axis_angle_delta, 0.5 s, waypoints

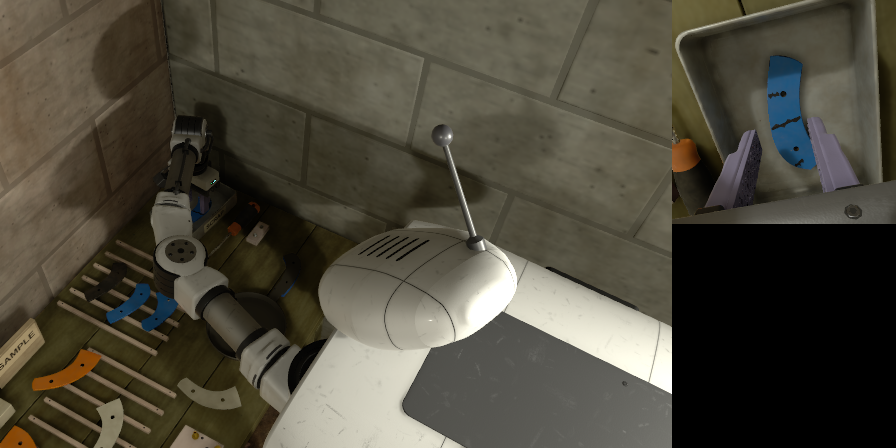R 797 -386 47, 1 1 -100, 100 -5 1, 39. Base. Camera 83 434 1237, 26 -60 -76, -87 -49 9

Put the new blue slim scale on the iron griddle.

position: -1.5 9.9 1.8; rotation: 0.02 0.00 1.00 1.2; gripper: 4.4
base: 0.0 0.0 0.0
